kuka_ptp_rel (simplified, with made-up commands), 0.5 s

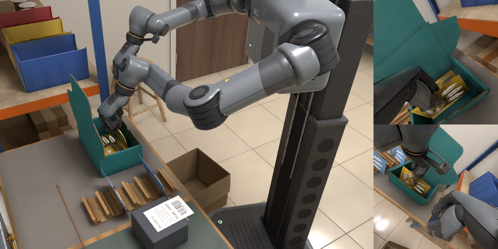R joints 18 65 -27 126 55 -75 30, 504 -240 979, -20 -7 -98, 92 33 -21, 24, tips 17 26 124, 25 67 124, 6 67 124, -14 68 121. L joints 65 20 -80 84 39 -83 102, 579 -68 904, -14 -6 -99, -93 -33 16, 2, tips 17 -36 124, 24 -55 125, 6 -55 125, -14 -43 57. Torso joints 724. Base. Camera 567 981 1677, -18 -78 -60, -98 20 3

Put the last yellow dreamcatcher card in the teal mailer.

R: PTP_REL {A1 -0.01, A2 -0.04, A3 -0.06, A4 -0.05, A5 -0.07, A6 0.04, A7 -0.01}
R: GRIP(24.0)
L: PTP_REL {A1 0.47, A2 -1.78, A3 -8.15, A4 -3.96, A5 -12.77, A6 2.28, A7 7.18}
L: GRIP(21.5)
L: SET_thumb({thumb_x 0.1, thumb_y 11.0, thumb_z 0.4})
L: SET_index({index_x 1.3, index_y -12.7, index_z 0.1})
L: SET_middle({middle_x 0.0, middle_y -11.4, middle_z 0.1})
L: SET_ring({ring_x 0.0, ring_y 0.5, ring_z 5.6})
